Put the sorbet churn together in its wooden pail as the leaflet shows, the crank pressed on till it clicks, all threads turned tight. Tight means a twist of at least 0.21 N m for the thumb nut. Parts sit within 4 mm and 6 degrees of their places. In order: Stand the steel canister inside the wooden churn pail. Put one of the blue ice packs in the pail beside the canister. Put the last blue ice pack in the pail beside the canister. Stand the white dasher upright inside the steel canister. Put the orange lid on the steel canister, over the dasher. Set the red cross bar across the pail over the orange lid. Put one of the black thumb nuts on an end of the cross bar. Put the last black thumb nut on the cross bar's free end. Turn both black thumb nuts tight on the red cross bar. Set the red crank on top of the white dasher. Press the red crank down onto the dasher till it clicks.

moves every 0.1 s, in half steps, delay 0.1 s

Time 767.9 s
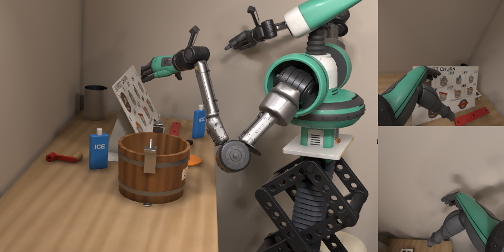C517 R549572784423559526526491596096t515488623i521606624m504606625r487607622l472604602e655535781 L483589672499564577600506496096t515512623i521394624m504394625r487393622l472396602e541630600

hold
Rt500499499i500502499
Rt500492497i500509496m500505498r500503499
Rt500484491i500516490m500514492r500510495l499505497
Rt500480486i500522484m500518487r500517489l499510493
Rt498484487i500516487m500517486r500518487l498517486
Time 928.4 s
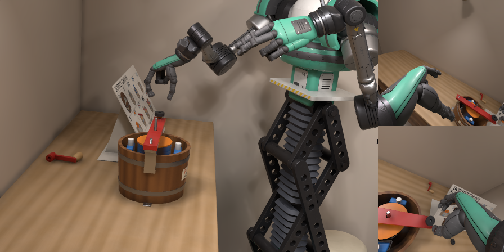C517 R483596634498600495407500537047t515516625i524578625m507578625r490540566l479539560e533575705 L540542542443564551570506571096t515512623i523394624m506394625r490460572l479462571e627579569

hold
R501498501500498500500 L498502504t500498501i500506501m500503500r500500496l500499495
R500498506500488500500 L494514522494506497500t500492501i500511501m500508500
R498500510500472500500 L489532546489512497500t500489501i501514501m500512500
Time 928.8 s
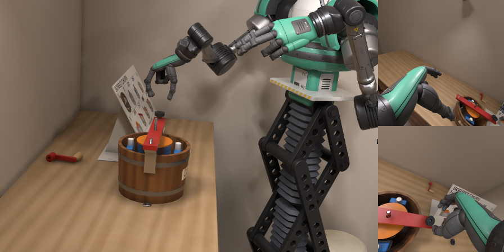C517 R483595634498600495407500536047t515516625i524578625m507578625r490540566l479539560e533575705 L540543543443564551571506571096t515511623i523399625m506396625r490460567l479461561e627579569

R497500517501456501500 L481548573482520495500t500488501i501510500m500512500
R495498521501446501500e481504570 L476562591479524492500t500495500i500504500m500505500
R495498524501440501500e481500579 L473568603475526491500t500495500i500502500m500505500
R495500524501438501500e485498577 L472570604475528491500t500494500i500502500
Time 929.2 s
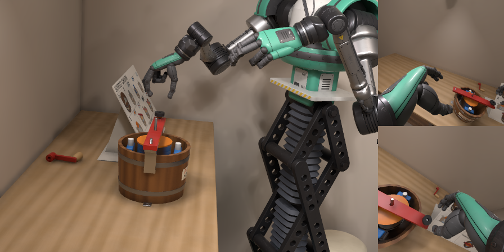C517 R482595638499600496400499499047t515516625i524578625m507578625r490540566l479539560e530577718 L535556561455575549582512557074t515499624i524410626m506408625r490460566l479461560e629585575

R497498523500438500500 L473570603475528491500t501477500i499511500m500511499r500499498l500500498
R497498520500438500500 L473570600476528492500t500495500i500502500m500503500r500499500l500500499
R497498520500438500500 L475572601476528492500t500505500i500497500m501499500r500500501l500500501
R495498521501438501500 L475570601476528492500l500500501
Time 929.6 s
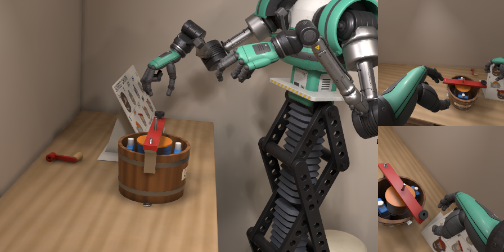C517 R482595642500600496408498462047t515516625i524578625m507578625r490540566l479539560e529576729 L531569579467584544591515540056t516486625i523416626m506415625r490460565l479461559e632587578

R495500524501440501500 L473570603476528492500
R495500524500440503500 L473570603476526492500m500499500
R497500523500438500500 L473572603476524492500
R495498521500438500500 L475570604479524492500
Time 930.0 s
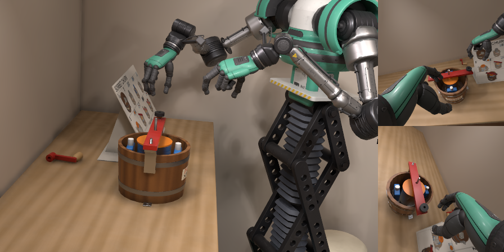C517 R481595647500600497436498423047t515516625i524578625m507578625r490540566l479539560e528573742 L526585602481593532598514517069t515495625i524411626m507411625r490460566l478461560e630588579

R495498521500438500500 L475570604483520494500
R495500521501438501500 L473568603485518495500e461526534
R495500521501438501500 L473568603489514497500
R495500521501438501500 L475568604490512498500
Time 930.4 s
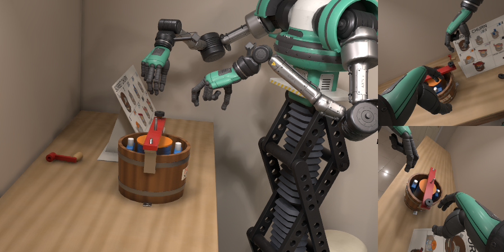C517 R480595651501600498469498405047t515516625i524578625m507578625r490540566l479539560e527571744 L521598620488596524599511503069t515495625i524411626m507411625r490460566l478461560e624591582

R497500523501438501500 L475568604493510498500
R498498521501438501500 L475568604493510498500
R495498521501438501500 L473568603492510497500
R495498521501438501500 L472568604492510497500
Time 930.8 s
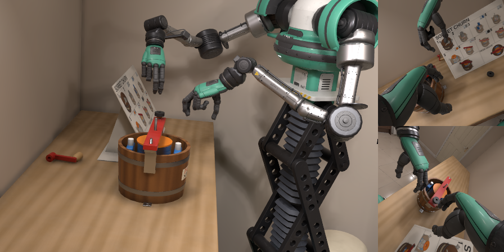C517 R480595655501600499512499401047t515516625i524578625m507578625r490540566l479539560e525568743 L516612641492598519599509495069t515496625i524411626m507411625r490460566l478461560e616597593

R495500521501438501500 L472568604493510498500
R497500520501438501500e480470467 L475568604493510498500
R497500520503440500500e478466465 L475568604492510497500e448500544
R497498520503444500500 L472568604490512498500e441494545
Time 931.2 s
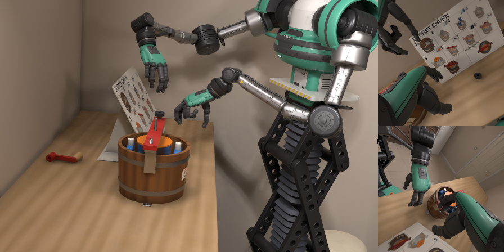C517 R479595659500600499553499415047t515516625i524578625m507578625r490540566l479539560e521563736 L511626662495599514599507487069t515496625i524411626m507411625r490460566l478461560e608600605

R498500516501454501500 L470568603490512498500e442492558
R497498511500464500500 L470564603489512497500
R500500508500480500500 L473558597489512497500e440480565
L475552587490512498500e431468546
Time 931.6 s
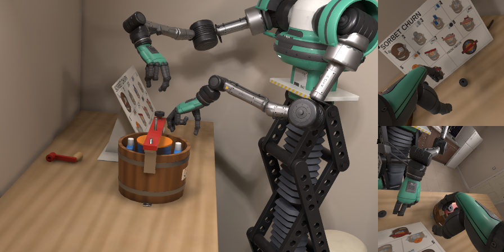C517 R478594662500600499576499436047t515516625i524578625m507578625r490540566l479539560e518558730 L505641686499600504597502476069t515496625i524411626m507411625r490460566l478461560e593597621

L480542566493508498500e436466531
L485530545494504497500e451470524
L491516522e473482515
L497504508
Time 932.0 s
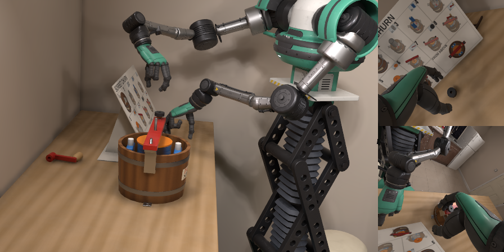C517 R478595663500600500577500436047t515516625i524578625m507578625r490540566l479539560e518558730 L502647696500600500596500472069t515496625i524411626m507411625r490460566l478461560e584592625

hold
hold
hold
hold
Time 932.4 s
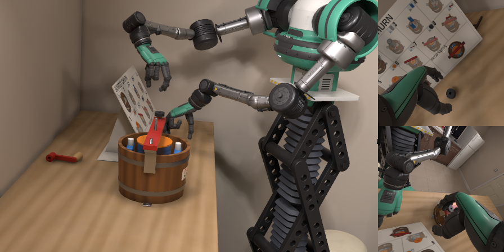C517 R478595663500600500576500436047t515516625i524578625m507578625r490540566l479539560e518558730 L502648696500600500596500472069t515496625i524411626m507411625r490460566l478461560e582591626

L500500500500502500500
hold
hold
L503514500t500499500i500502500m500503500e494496494
R500498500 L506528500500502500500t500497500i500504500m500505500e488492490
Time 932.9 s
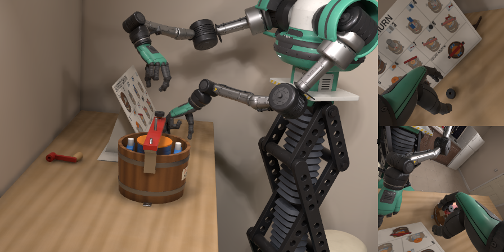C517 R478595663500600500576500436047t515516625i524578625m507578625r490540566l479539560e518558730 L502648696500600500596500471069t515495625i524412626m507412625r490460566l478461560e582591626

L506540500m500505500e485490490
L501540501t499497500i500504500m500505500e485490495
L500536500t499497500i500504500m500505500e487490501
L500526500i500504500m500505500e490492501
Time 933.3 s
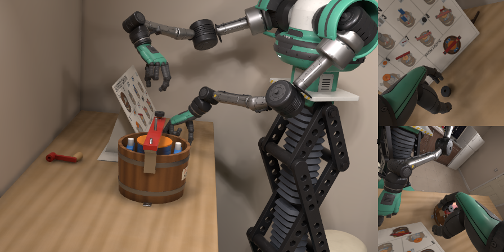C517 R478595663500600500576500436047t515516625i524578625m507578625r490540566l479539560e518558730 L503657696500600500595500470059t515492625i524417626m506419625r490460566l478461560e579589625

L500514500t500497500i500505500m500505500e492492500
Lt500497500i500505500m500505500e492494497
Lt500497500i500505500m500505500
L500500500500502500500t500497500i500505500m500505500e490492493
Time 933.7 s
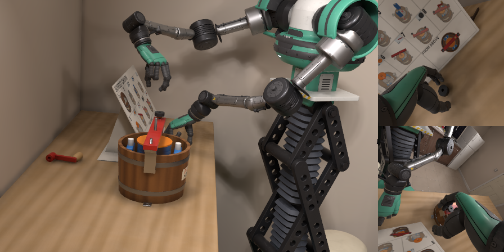C517 R478595663500600500576500436047t515516625i524578625m507578625r490540566l479539560e518558730 L503658696500600500595500470051t515489625i524422626m506424625r490460566l478461560e578588625

Lt500496500i500505500m500505500e489490494
L500500500500500500500t500495500i500506500m500505500
Lt500495500i500506500m500505500e494494497
Lt500494500i500506500m500505500
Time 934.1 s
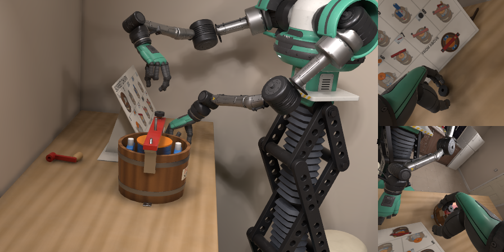C517 R478594663500600500576500436047t515516625i524578625m507578625r490540566l479539560e518558730 L503659696500600500595500470039t515484625i524429626m506430625r490460566l478461560e576586624

Lt500494500i500506500m500505500
L501498499t500494500i500506500m500505500
Lt500494500i500506500m500505500
Lt500498500i500506500m500505500
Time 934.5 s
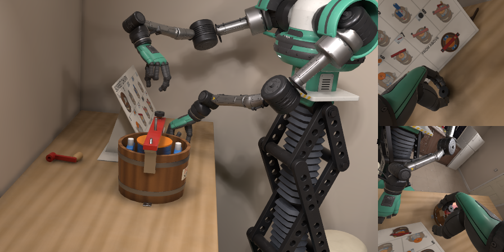C517 R478595663500600500576500436047t515516625i524578625m507578625r490540566l479539560e518558730 L503659696500600500595500470027t515478625i524436626m506436625r490460566l478461560e575586623

Lt500495499i500502499m500501499
Lt501488497i499504498m500503498r500500498l500500498
Lt502482496i499505498m500505498r500500497l501500497
Li499508497m499506497r500500497
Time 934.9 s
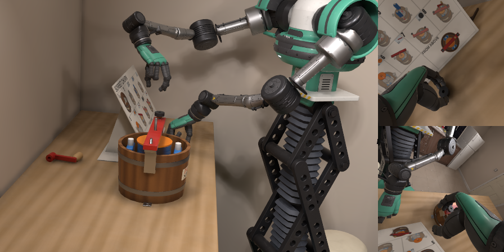C517 R478595663500600500576500436047t515516625i524578625m507578625r490540566l479539560e518558730 L503659696500600500595500470024t515476624i524437626m507437625r490460565l479461558e575586623

Li499509497m499508497r500500497l501499497
Lr500500497
Lr500500497l501500498
L500492500t501484496m500506498r500500497l500500498
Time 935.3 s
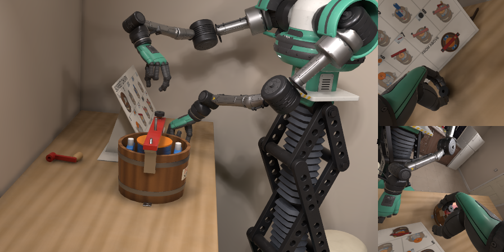C517 R478595663500600500576500436047t515516625i524578625m507578625r490540566l479539560e518558730 L503659696500600500595500470023t515476625i524437625m506438625r490460561l479460555e575586623

L500480500
L500464497500498500500r500499497l500500498
L500448489e488486470
L504436466500494500500t502484496l500499498e489484447
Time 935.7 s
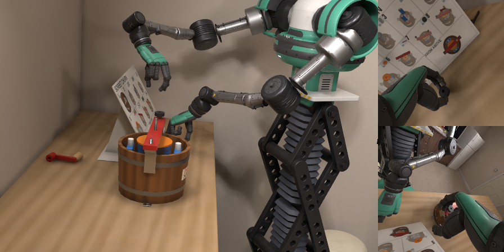C517 R478595663500600500576500436047t515516625i524578625m507578625r490540566l479539560e518558730 L503654696500600500596500471023t514476624i524437625m506438625r491460558l479460553e575586622

L506430431500490500500r499499499e501486422
L508428404500486500500e514490407
L510424391500484500500e518484403
L510424388499484499500t503484496m500507497r500499499l500499499
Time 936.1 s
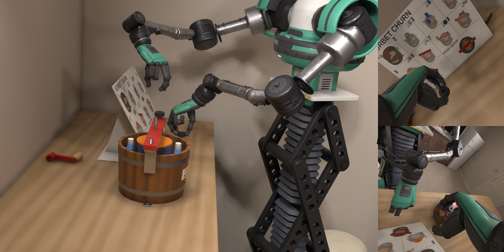C517 R478595663500600500576500436047t515516625i524578625m507578625r490540566l479539560e518558730 L504638679499600500598501479023t514476624i524437625m506438625r490459557l478459551e576582602

L510422388499484499500
L509424387499482499500
L507424388499480499500
L503428390500474497500e527468433
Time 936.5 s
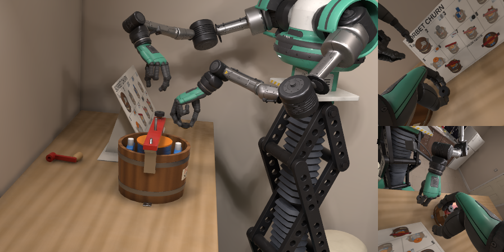C517 R478595663500600499576500436047t515516625i524578625m507578625r490540566l479539560e518558730 L506622656499600500600501492023t515476624i524437625m506438625r490458556l478458551e582577586

L500432392500468500500e524468444
L494438392500458500500e520472457
L490442396499448499500
L486446398499440499500
